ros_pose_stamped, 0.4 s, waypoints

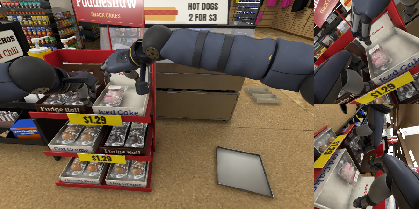R 612 151 527, 63 10 -77, 2 99 15, 88, tips 15 -5 124, 21 98 125, 4 99 125, -12 99 122, -28 99 105. L 572 256 472, 31 0 -95, -95 -1 -31, 12, tips 15 -28 125, 15 -66 125, 6 -43 74, -10 -40 66, -22 -39 60. Camera 140 7 751, 83 5 -56, 7 -100 0
right_pose: {position: {x: 0.6121, y: 0.1507, z: 0.5275}, orientation: {x: 0.035, y: 0.939, z: 0.065, w: 0.335}}
right_gripper: {position: 0.0883}
right_thumb: {thumb_x: 0.0152, thumb_y: -0.0047, thumb_z: 0.1239}
right_index: {index_x: 0.0209, index_y: 0.0984, index_z: 0.1253}
right_middle: {middle_x: 0.0040, middle_y: 0.0988, middle_z: 0.1252}
right_ring: {ring_x: -0.0123, ring_y: 0.0992, ring_z: 0.1216}
right_little: {little_x: -0.0279, little_y: 0.0989, little_z: 0.1047}
left_pose: {position: {x: 0.5720, y: 0.2555, z: 0.4724}, orientation: {x: -0.701, y: 0.696, z: -0.110, w: 0.111}}
left_gripper: {position: 0.0123}
left_thumb: {thumb_x: 0.0150, thumb_y: -0.0275, thumb_z: 0.1247}
left_index: {index_x: 0.0155, index_y: -0.0664, index_z: 0.1250}
left_middle: {middle_x: 0.0063, middle_y: -0.0432, middle_z: 0.0738}
left_ring: {ring_x: -0.0099, ring_y: -0.0400, ring_z: 0.0661}
left_little: {little_x: -0.0216, little_y: -0.0391, little_z: 0.0598}

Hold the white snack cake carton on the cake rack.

right_pose: {position: {x: 0.6160, y: 0.1558, z: 0.5247}, orientation: {x: 0.020, y: 0.937, z: 0.069, w: 0.342}}
right_gripper: {position: 0.0884}
right_thumb: {thumb_x: 0.0152, thumb_y: -0.0053, thumb_z: 0.1239}
right_index: {index_x: 0.0210, index_y: 0.0990, index_z: 0.1253}
right_middle: {middle_x: 0.0040, middle_y: 0.0993, middle_z: 0.1252}
right_ring: {ring_x: -0.0124, ring_y: 0.0989, ring_z: 0.1216}
right_little: {little_x: -0.0279, little_y: 0.0998, little_z: 0.1048}
left_pose: {position: {x: 0.5713, y: 0.2549, z: 0.4731}, orientation: {x: -0.701, y: 0.696, z: -0.111, w: 0.111}}
left_gripper: {position: 0.0127}
left_thumb: {thumb_x: 0.0151, thumb_y: -0.0275, thumb_z: 0.1248}
left_index: {index_x: 0.0154, index_y: -0.0664, index_z: 0.1250}
left_middle: {middle_x: 0.0063, middle_y: -0.0433, middle_z: 0.0740}
left_ring: {ring_x: -0.0099, ring_y: -0.0400, ring_z: 0.0662}
left_little: {little_x: -0.0214, little_y: -0.0391, little_z: 0.0599}
